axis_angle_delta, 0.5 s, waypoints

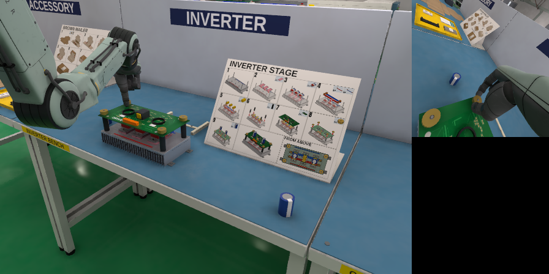R 595 260 123, 3 3 -100, 73 68 4, 7, tips 24 38 148, 26 74 150, 9 54 75, -13 52 67. Base. Camera -118 -542 517, 74 49 -46, 55 -84 0

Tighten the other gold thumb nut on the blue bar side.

position: -0.1 0.2 0.0; rotation: 0.01 -0.02 -1.00 16.5; gripper: 0.0; thumb: 0.3 3.5 -1.5; index: 0.1 -3.1 -1.4; middle: 0.0 0.1 0.0; ring: 0.0 0.0 0.0
base: 0.0 0.0 0.0
